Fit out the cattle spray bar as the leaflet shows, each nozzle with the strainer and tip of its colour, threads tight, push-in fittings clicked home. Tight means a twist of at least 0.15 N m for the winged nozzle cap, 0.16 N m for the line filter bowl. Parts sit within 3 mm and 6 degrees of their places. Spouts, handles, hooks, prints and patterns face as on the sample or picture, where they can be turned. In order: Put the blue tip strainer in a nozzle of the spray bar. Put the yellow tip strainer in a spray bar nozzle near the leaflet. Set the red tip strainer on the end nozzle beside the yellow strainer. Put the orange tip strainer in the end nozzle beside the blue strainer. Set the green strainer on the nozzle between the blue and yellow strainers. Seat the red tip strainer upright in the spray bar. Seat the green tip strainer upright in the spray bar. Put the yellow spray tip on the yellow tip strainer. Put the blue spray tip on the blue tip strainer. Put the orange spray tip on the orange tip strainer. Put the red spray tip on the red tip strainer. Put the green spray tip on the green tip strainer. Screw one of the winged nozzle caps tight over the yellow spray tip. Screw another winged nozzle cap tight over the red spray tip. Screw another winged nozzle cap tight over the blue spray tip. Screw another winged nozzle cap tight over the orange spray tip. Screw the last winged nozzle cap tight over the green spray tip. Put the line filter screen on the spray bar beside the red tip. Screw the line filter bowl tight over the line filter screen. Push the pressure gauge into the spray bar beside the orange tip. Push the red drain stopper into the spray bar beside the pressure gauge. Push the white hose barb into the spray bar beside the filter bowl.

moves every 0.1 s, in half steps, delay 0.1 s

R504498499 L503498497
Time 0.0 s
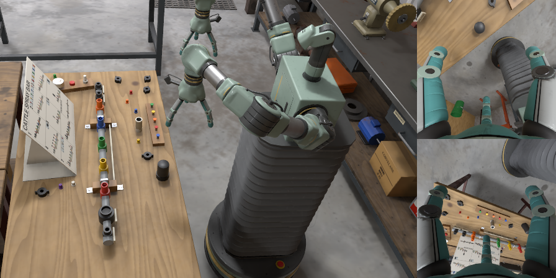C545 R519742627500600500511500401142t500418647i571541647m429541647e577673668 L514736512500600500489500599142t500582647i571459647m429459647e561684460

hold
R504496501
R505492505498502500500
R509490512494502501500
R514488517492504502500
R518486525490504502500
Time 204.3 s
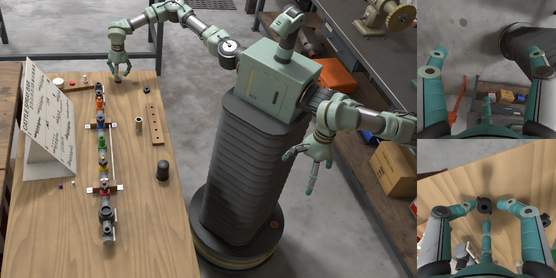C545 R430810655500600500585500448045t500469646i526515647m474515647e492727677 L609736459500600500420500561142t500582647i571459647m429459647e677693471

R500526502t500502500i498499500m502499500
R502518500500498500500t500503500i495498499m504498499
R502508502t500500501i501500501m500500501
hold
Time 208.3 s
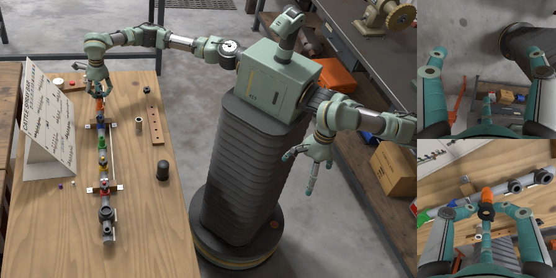C545 R421785587501600500560500580028t500478646i519511646m481511646e467740638 L610736459500600500420500561142t500582647i571459647m429459647e677693471

hold
hold
hold
hold
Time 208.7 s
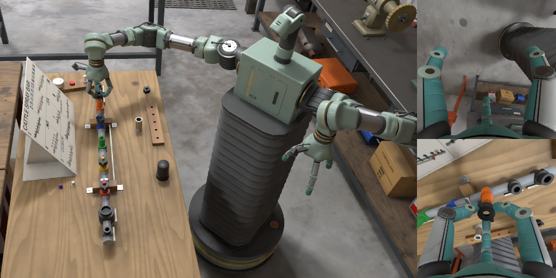C545 R421785587500600500560500580028t500478646i519511646m481511646e467740639 L610736459500600500420500561142t500582647i571459647m429459647e677693471

R502506502t500515493i481490490m518489490
R502518502500502500500t500517492i480489489m519488489
R502528502500504500500i480489489m520488489
R502534500500506500500
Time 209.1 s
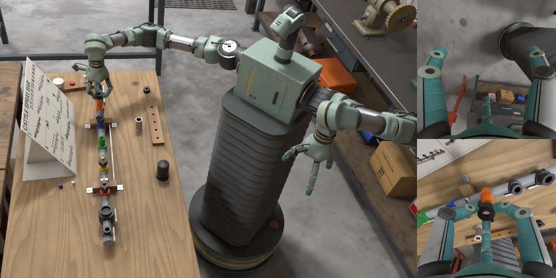C545 R421786587500600500561500580027t500478646i518511646m481511646e467741639 L610736459500600500420500561142t500582647i571459647m429459647e677693471

R504532499500506500500i480488489
R504528501500506500500
R504518501
hold
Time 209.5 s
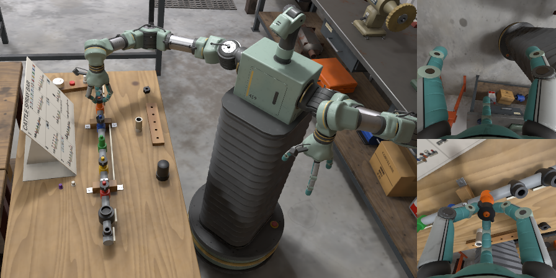C545 R420792587500600500563500577027t500478646i518511646m482511646e467743639 L609736459500600500420500561142t500582647i571459647m429459647e677693471

hold
hold
hold
R504500499500544500500
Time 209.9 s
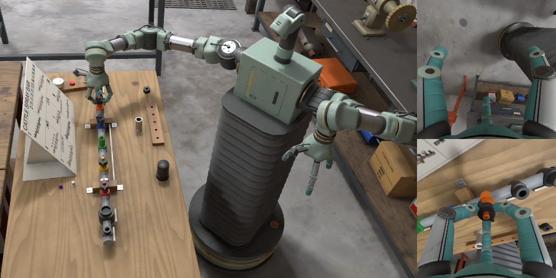C545 R420793587500600500564500577027t500479646i518511646m482511646e467743639 L610736459500600500420500561142t500582647i571459647m429459647e677693471

R504500499500590500500
R504500499500626500500
R504500499500634498500
R504498499500636498500
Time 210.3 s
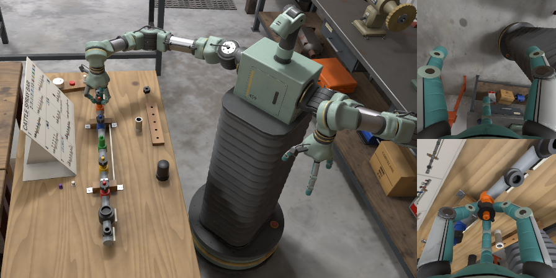C545 R420793587500600499594501535027t500478646i519510646m482511646e467744639 L610736459500600500420500561142t500582647i571459647m429459647e677693471

R504498499500636498500
R504498499500636500500i479489489m518487490
R504498499500636500500e499506494
R504496499500636500500
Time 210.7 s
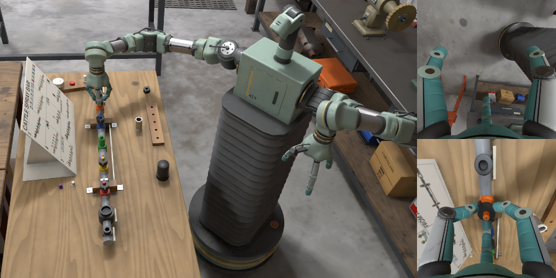C545 R420794587500600499589500455027t500478646i519510646m482511646e468747639 L609736459500600500420500561142t500582647i571459647m429459647e677693471

R504496501500632500500
R504496499500604500500e499500496
R506496501500570498500i477491488
R509494502500536498500i474494488m512485491
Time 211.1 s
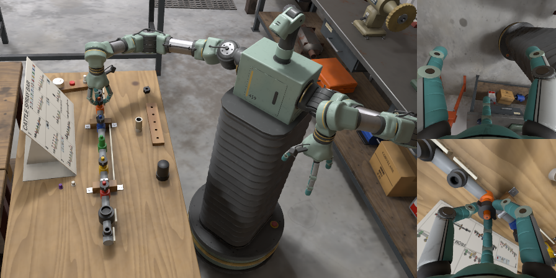C545 R420794587499600500538500408027t500478646i523507646m487512645e467748638 L609736459500600500420500561142t500582647i571459647m429459647e677693471

R507494503500500500500i471497487m508484492
hold
Ri469498487m507483492
hold
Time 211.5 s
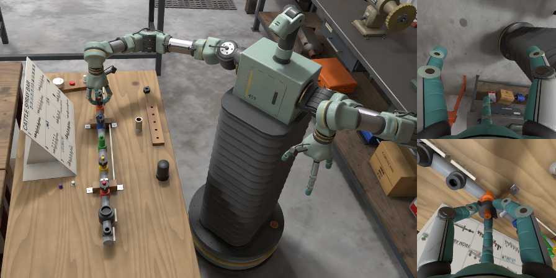C545 R419794587499600500536500407027t500479646i523507646m487512645e467747638 L609736459500600500420500561142t500582647i571459647m429459647e678693471

hold
Rt501515493i471496487m510484492
Rt500508497i486499495m505493497
R506492501t500499500i500500501m500501500
Rt500498500i501501500m499501500
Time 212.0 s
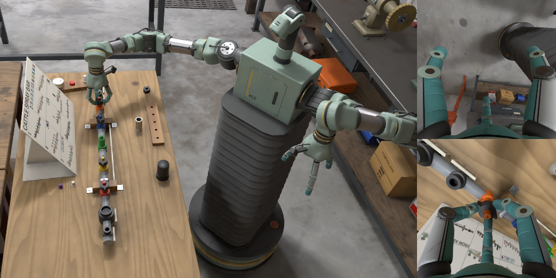C545 R419794587499600500536500407027t500479646i524508647m487512645e467747638 L609736459500600500420500561142t500582647i571459647m429459647e678693471

Rt500497500i502502500m497501500
Rt500497500m497501500
hold
R507494505
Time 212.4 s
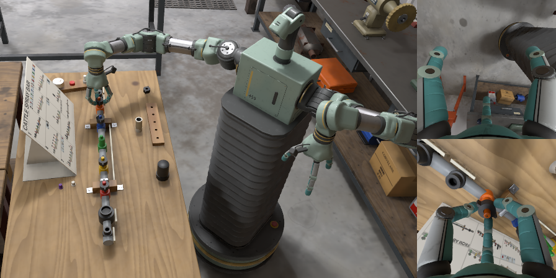C545 R419794586499600500535500406032t500476646i526509647m484513645e467747638 L609736459500600500420500561142t500582647i571459647m429459647e678693471

R507492505t500496500i502502500m496502500
R507478505t500493500i501504500m492502501
R508462506t500492500i500505500
R514442517t500492500m494501501
R527434529t500496500m496500500
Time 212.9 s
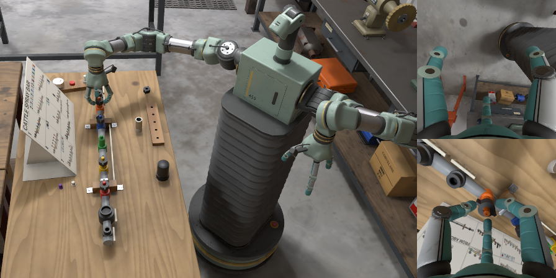C545 R420791586499600500534500406043t500469646i527513647m478515646e467746638 L609736459500600500420500561142t500582647i571459647m429459647e678693471

R545452555500498500500t500502500i500501500
R565474580
R579492597500496500500
R584496602
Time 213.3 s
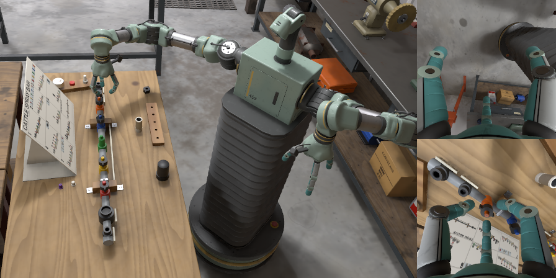C545 R426783595499600500535500406046t500468646i527515647m474515646e471740648 L610736459500600500420500561142t500582647i571459647m429459647e677693471

R586498602e580404609
R588502599500498498500e585410594
R587510597e588424583
R585518598500498498500e590438574
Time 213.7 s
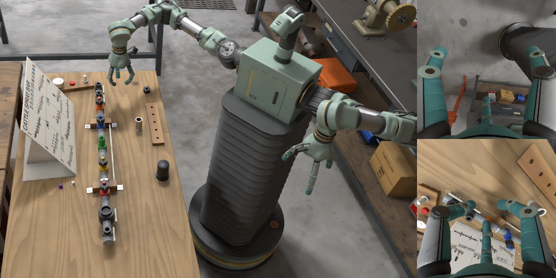C545 R440783613498600500537501407045t500469646i527515647m474515646e484723668 L610736460500600500420500561142t500582647i571459647m429459647e677693471

R583526598e591452566
R581536595500498498500e589466560
R573554588e576480548
R565570578500496500500e562494537
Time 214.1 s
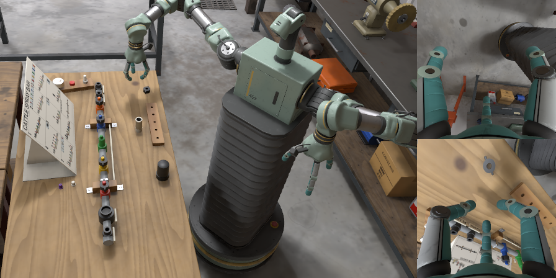C545 R455788630499600500538500407045t500469646i527515647m474515646e501714681 L610736459500600500420500561142t500582647i571459647m429459647e677693471

R550582558e536506523
R533586538e510518510
R517570519e492524500
R508548506502498500500
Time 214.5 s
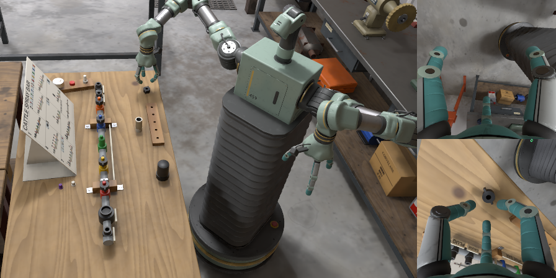C545 R464802641499600499539500408045t500469646i527515647m474515646e509714687 L610736459500600500420500561142t500582647i571459647m429459647e677693471

R502524502
R502508502
R502500502500500500500
hold
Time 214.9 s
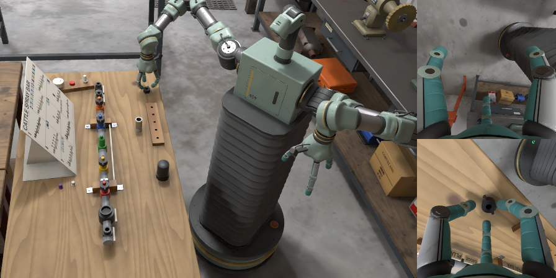C545 R465809642499600500540500408045t500469646i527515647m474515646e508716687 L609736459500600500420500561142t500582647i571459647m429459647e677693471

hold
hold
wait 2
R500498500
hold
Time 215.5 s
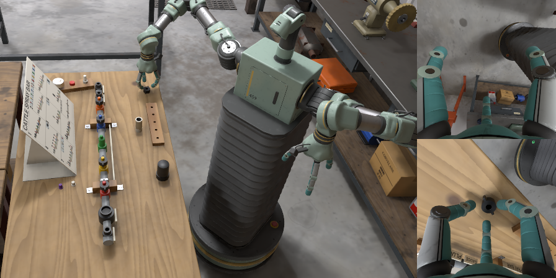C545 R465809642500600500540500408045t500469646i527515647m474515646e508716687 L610736459500600500420500561142t500582647i571459647m429459647e677693471

hold
hold
R504502499500504500500
R505506497500508500500
R505514495500514500500
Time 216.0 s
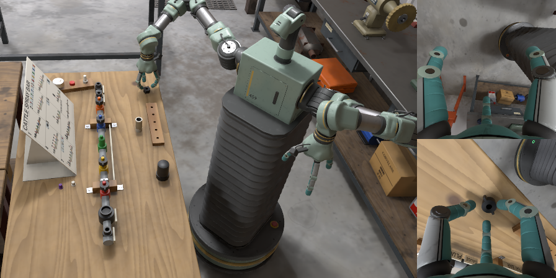C545 R464809642500600500539500408045t500469646i527515647m474515646e507716686 L610736459500600500420500561142t500582647i571459647m429459647e677693471

R507520494500516500500t500503501i497499500m502499501
R505526497t500502500i496498499m503498500
R504526499t500505499i491495497m508495498
R502518502t500502499i497499499m502498499
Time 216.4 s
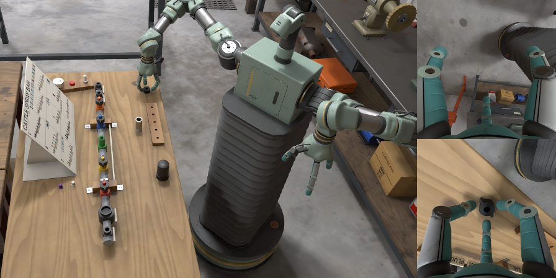C545 R465813641500600500532500405042t500471647i525514647m475515647e506718686 L610736459500600500420500561142t500582647i571459647m429459647e677693471

Rt500501500i501501500m499500500
Rt500499501i504502502m497502501
Rt500502501i499499501m502499501
Rt500504501
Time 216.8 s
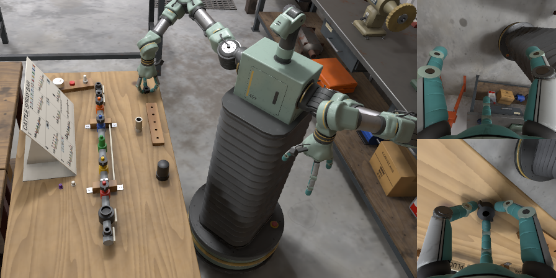C545 R465815641500600500531500405038t500473646i523513646m477513646e505719685 L609736459500600500420500561142t500582647i571459647m429459647e677693471

Rt500505500i496498500m504498500
Rt500505500i496498500m505498500
Rt500501500i496498500m505497500
Rt500503499i497499499m503498499
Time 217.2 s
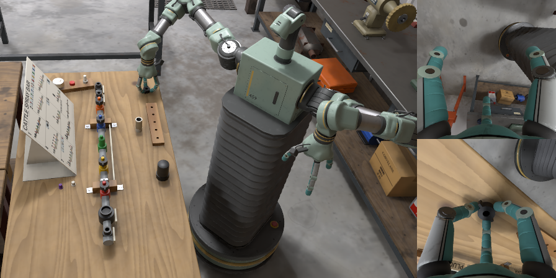C545 R465815641500600500531500405031t500477647i520512647m480512647e505719685 L610736459500600500420500561142t500582647i571459647m429459647e677693471

Rt500507497i492496496m507495496
Rt500511495i488493493m512493493
R502496500t500512495i487492493m514492493
R502482500500496500500
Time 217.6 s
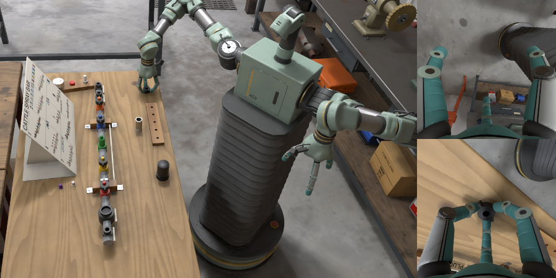C545 R465815641500600500531500405028t500478647i519511646m481511646e505719685 L610736459500600500420500561142t500582647i571459647m429459647e677693471

R502464498500490500500
R498440492500478500500m512492494
R496422482500466500500
R493416467498458500500
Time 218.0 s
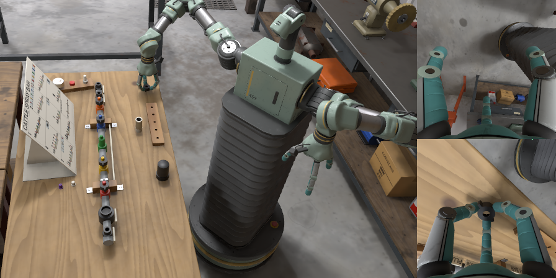C545 R465810640500600500537500407028t500478646i519510646m481511646e506717686 L609736459500600500420500561142t500582647i571459647m429459647e677693471

R489418453498454500500e487484487
R484428440500454500500e471498482
R480436431500454500500e457504473
R479446425500454500500
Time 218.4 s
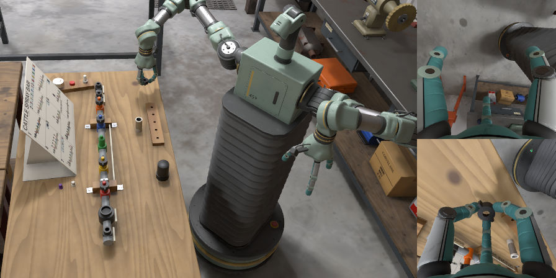C545 R463796633500600500560500420028t500478646i519510646m481511646e505713684 L610736459500600500420500561142t500582647i571459647m429459647e677693471

R478454421500454498500
R477462417500454500500
R476466413500456500500
R476472411498456500500
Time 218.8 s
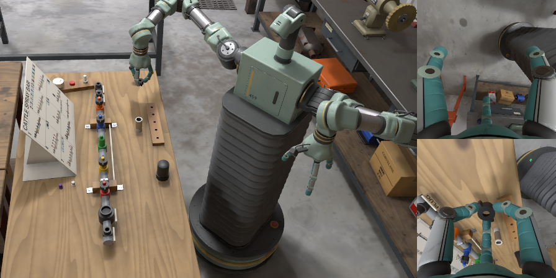C545 R459788619500600500580500440028t500478646i519510646m481511646e495715677 L609736459500600500420500561142t500582647i571459647m429459647e677693470

R476474411498456500500
R476480411500454500500
R476482411500454500500
R476486409500454500500
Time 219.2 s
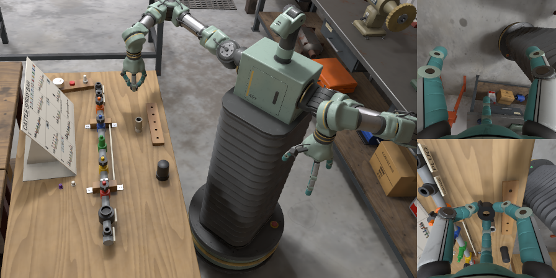C545 R454783603500600500593500464028t500478646i519510646m481511646e483723667 L610736459500600500420500561142t500582647i571459647m429459647e677693471

R476486409498454500500
R476488409498454500500
R475488407500454500500
R477490407500454502500e456524395
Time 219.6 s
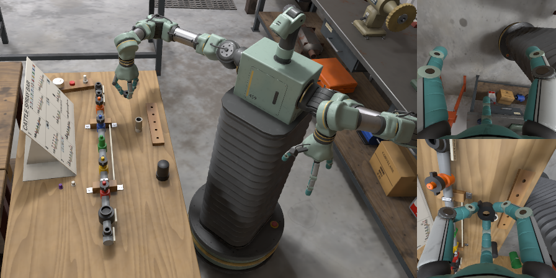C545 R449781587501600500600499492028t500478646i519510646m481511646e472739651 L609736459500600500420500561142t500582647i571459647m429459647e677693471

R477492407500454502500e464504404
R476492409500454502500e469486409
R476494409500454500500e473478408
R476496409500454500500e477472407
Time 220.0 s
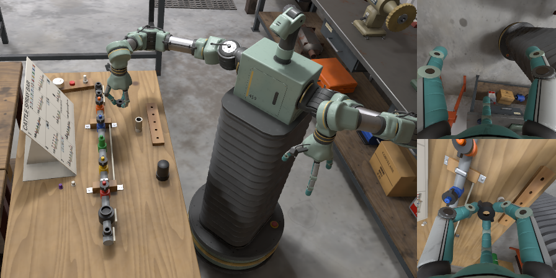C545 R445781570501600500598499520028t500478646i519510646m481511646e465742634 L610736459500600500420500561142t500582647i571459647m429459647e677693471

R474496410498454502500m512491494
R474496410498454502500
R476498409498456502500
R476498409498456500500
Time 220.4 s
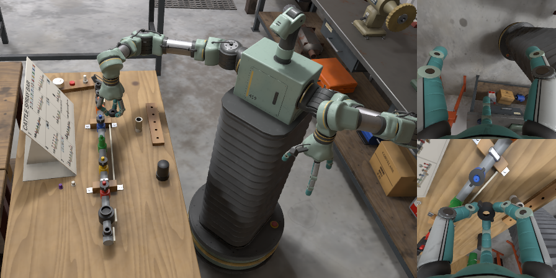C545 R440780554500600500589499546028t500478646i519510646m481511646e462738618 L610736459500600500420500561142t500582647i571459647m429459647e677693471

R476498409498456500500
R477504415500456500500
R479510423500458502500
R487518450498468502500
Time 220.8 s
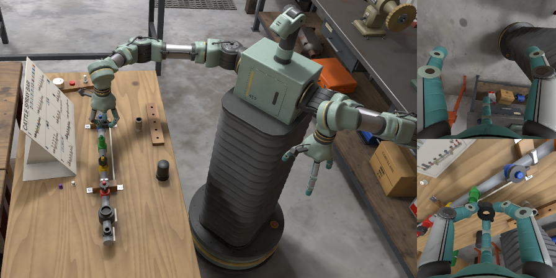C545 R435781537501600500573499569028t500478646i519510646m481511646e462735601 L610736459500600500420500561142t500582647i571459647m429459647e677693471

R495522477498480502500
R499518496
hold
hold
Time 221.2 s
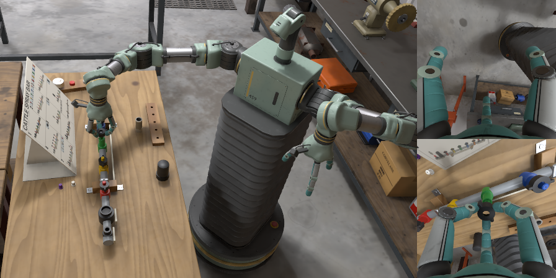C545 R433784530500600501562500579028t500478646i519510646m481511646e463736594 L610736459500600500420500561142t500582647i571459647m429459647e678693471

hold
hold
hold
hold
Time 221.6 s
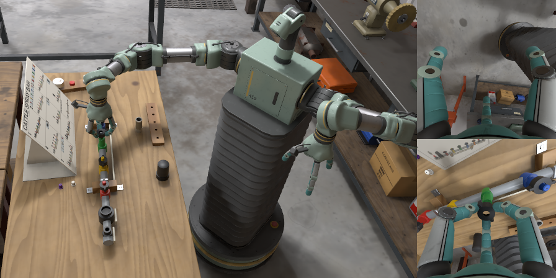C545 R433785531500600500561500579028t500478646i519510646m481511646e463736594 L610736459500600500420500561142t500582647i571459647m429459647e677693471

R505496503
hold
hold
hold
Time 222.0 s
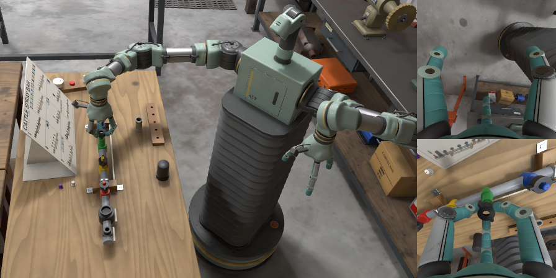C545 R433785531500600500562500579028t500478646i519510646m481511646e463736594 L610736459500600500420500561142t500582647i571459647m429459647e677693471

R503508505t500513494i486492493m515490492
R504518507t500517492i481489490m519488489
R504528507m520487488
R503532503i480488489
R502534502
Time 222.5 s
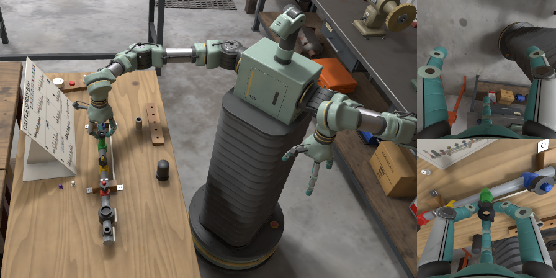C545 R434788531500600500562500579027t500478646i519510646m482511646e463738595 L610736459500600500420500561142t500582647i571459647m429459647e677693471

R502530502t500517492
R505520503
R505512503
hold
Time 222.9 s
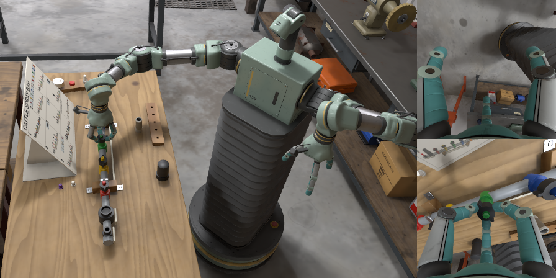C545 R433793531499600500562500579027t500478646i519510646m482510646e463741595 L610736459500600500420500561142t500582647i571459647m429459647e677693471

hold
R505500503500544498500
R505500503500590498500
R505500503500626498500
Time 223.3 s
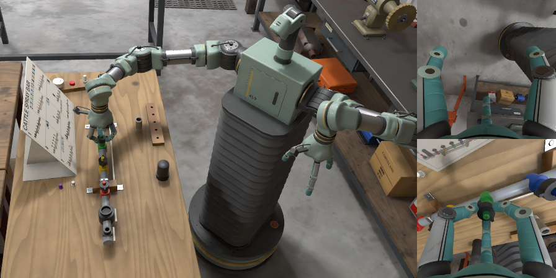C545 R433793531499600500566501575027t500478646i519510646m482510646e463742595 L610736459500600500420500561142t500582647i571459647m429459647e678693471

R505500503502636498500e504510489
R505500503502638498500
R505498503502636500500e503498493
R505498503500636500500
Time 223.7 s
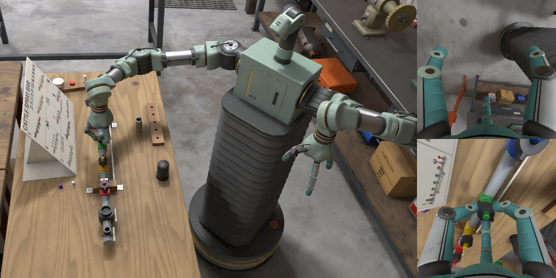C545 R433794531500600500600500508027t500478646i519510646m482510646e463744595 L610736459500600500420500561142t500582647i571459647m429459647e678693471

R505498505500636500500e499496496
R505498505500638498500
R505496505500632498500e500500492
R505496505500604498500
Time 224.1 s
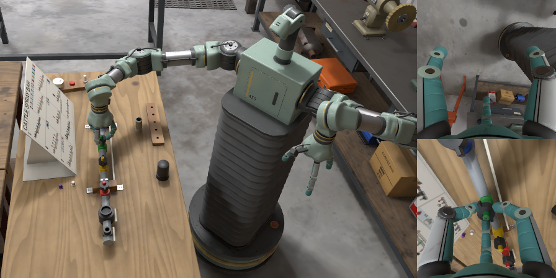C545 R433794531500600500574500433027t500478646i518510646m481510646e463744595 L610736459500600500420500561142t500582647i571459647m429459647e678693471

R507496505500572500500
R510496506500540500500i476493489m514485490
R507494503500500500500i473495488m510483491
R507494505
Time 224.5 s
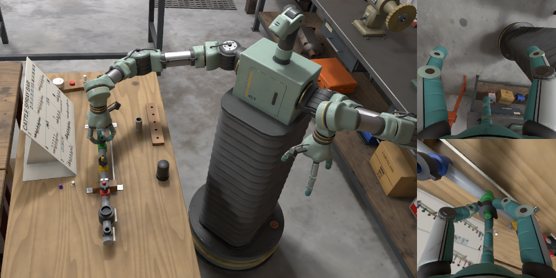C545 R432794531499600500534500406027t500479646i524506646m488513645e463744595 L609736459500600500420500561142t500582647i571459647m429459647e678693471

Ri471496488m509482492
hold
hold
Rt501515493i474494488m512484491
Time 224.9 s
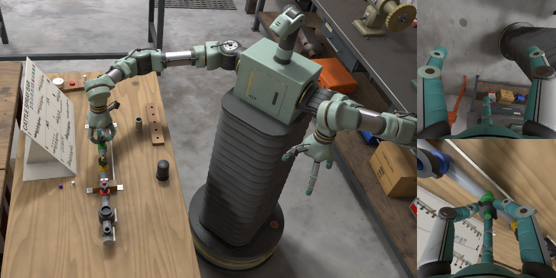C545 R432794531499600499540500408027t500479646i523508646m486512645e463744595 L610736459500600500420500561142t500582647i571459647m429459647e678693471

R507494503t500507497i487497496m506493496
R507492503t500499500i500500501m499500500
Rt500498500i501501500m498501500
Rt500497500i502502500m497501500
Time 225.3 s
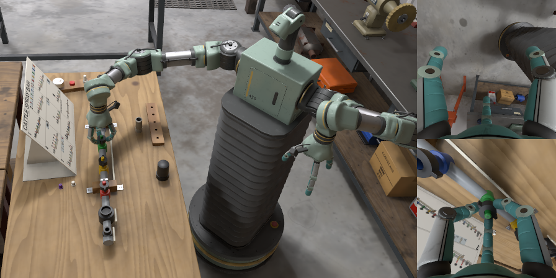C545 R432794531499600499540500408029t500478646i525508647m485513646e463744595 L609736459500600500420500561142t500582647i571459647m429459647e678693471

Rt500497500m497501500
R507494505i501502500
hold
R507492505t500495500i501502500m497502500
R507478505t500492500i501503499m493502500
R508462506t500490501i500504500m493501501
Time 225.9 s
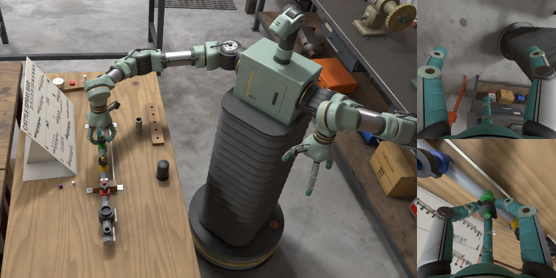C545 R432794530499600499539500408035t500476646i527511647m482515646e463744595 L609736459500600500420500561142t500582647i571459647m429459647e678693471

R514442515500496500500t500492501m494500501e495458507
R523434528500490502500t500498500i498502500m498498500
R542450552500482500500t500506499i493497498m506495498
R562474576500478500500t500503500i498500500m500499500
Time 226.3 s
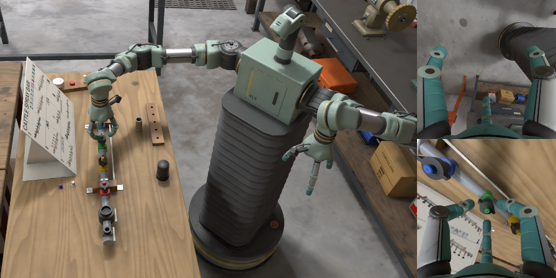C545 R434786533499600499541500409046t500466647i526514647m475515646e463738597 L610736459500600500420500561142t500582647i571459647m429459647e678693471

R575492596500474498500t500504499i494497498m505497499
R579498603500474500500t500509497i488493495m511494496
R581500605502472498500t500501501i502501501m498501501
R582504602502472498500
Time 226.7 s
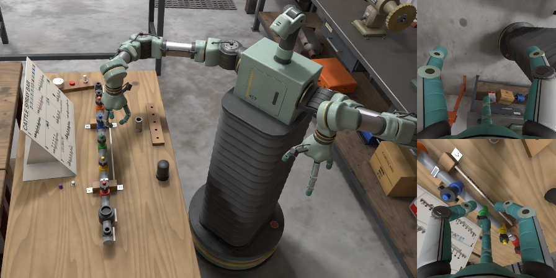C545 R445783547499600499554500416032t500473645i519511645m481511645e462738615 L610736459500600500420500561142t500582647i571459647m429459647e677693471

R582514599502472498500t500496502
R576528594502472498500
R563546578502476498500
R546558557502478498500
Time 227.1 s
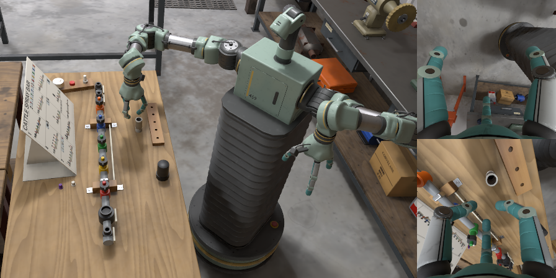C545 R459785565499600499567500426039t500472647i524514647m476514646e465738634 L610736459500600500420500561142t500582647i571459647m429459647e677693471

R528556533500484500500
R513542513500490500500
R505522503
R502508502
